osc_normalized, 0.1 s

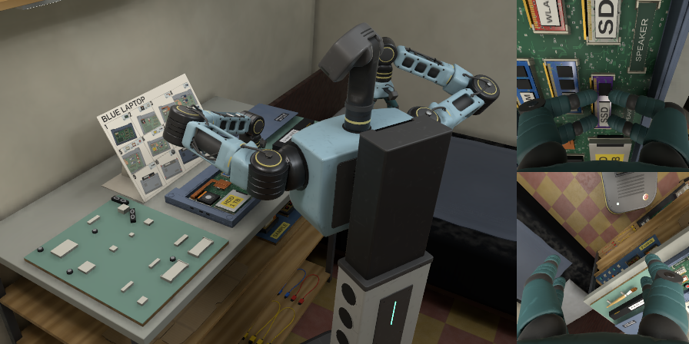R 299 -292 1043, 0 0 -100, 20 98 0, 112, tips 19 -66 131, 19 66 131, -19 66 131, -19 -66 131. L 449 76 832, 0 0 -100, -87 -50 0, 11, tips 19 14 109, 19 -14 109, -19 -14 108, -19 14 108. Base. Camera -769 718 1740, 74 -41 -53, -48 -88 0

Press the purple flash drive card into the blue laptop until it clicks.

[0.000, 0.000, 0.000, 0.000, 0.000, 0.000, -1.00, 0.000, 0.000, 0.000, 0.000, 0.000, 0.000, 0.000, 0.000, 0.000, 0.000, 0.000, 0.000, -0.003, -0.003, 0.038, 0.000, 0.000, 0.000, 1.00, 0.000, 0.000, 0.000, 0.000, 0.000, 0.000, 0.000, 0.000, 0.000, 0.000, 0.006, 0.005, 0.000, 0.000, 0.000]
